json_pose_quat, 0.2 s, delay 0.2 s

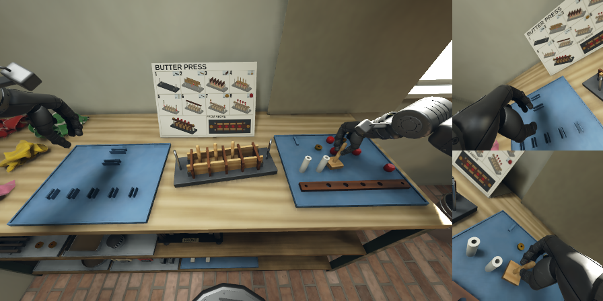R 587 -332 89, 0 0 -100, 97 23 0, 6, tips 15 34 124, 23 53 125, 6 55 125, -10 40 64, -22 39 58. L 417 414 238, 0 0 -100, -97 -26 0, 26, tips 15 -26 124, 24 -67 126, 7 -68 125, -10 -40 66, -21 -39 60. Base. Head 6 37. Camera 153 9 497, 69 8 -72, 10 -99 -1
{"right": {"position": [0.587, -0.332, 0.089], "rotation": [0.001, -0.622, -0.783, 0.003], "gripper": 0.006, "thumb": [0.015, 0.034, 0.124], "index": [0.023, 0.053, 0.125], "middle": [0.006, 0.055, 0.125], "ring": [-0.010, 0.040, 0.064], "little": [-0.022, 0.039, 0.058]}, "left": {"position": [0.417, 0.414, 0.238], "rotation": [0.000, -0.793, 0.610, 0.001], "gripper": 0.026, "thumb": [0.015, -0.026, 0.124], "index": [0.024, -0.067, 0.126], "middle": [0.007, -0.068, 0.125], "ring": [-0.010, -0.040, 0.066], "little": [-0.021, -0.039, 0.060]}, "base": [0.000, 0.000, 0.000], "head": [0.100, 0.648]}

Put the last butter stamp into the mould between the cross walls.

{"right": {"position": [0.587, -0.330, 0.120], "gripper": 0.000, "thumb": [0.015, 0.039, 0.123], "index": [0.024, 0.050, 0.125], "middle": [0.006, 0.052, 0.125], "ring": [-0.010, 0.041, 0.062], "little": [-0.021, 0.040, 0.056]}, "left": {"rotation": [0.000, -0.793, 0.610, 0.000], "thumb": [0.015, -0.025, 0.124], "index": [0.024, -0.067, 0.125], "little": [-0.021, -0.039, 0.059]}}
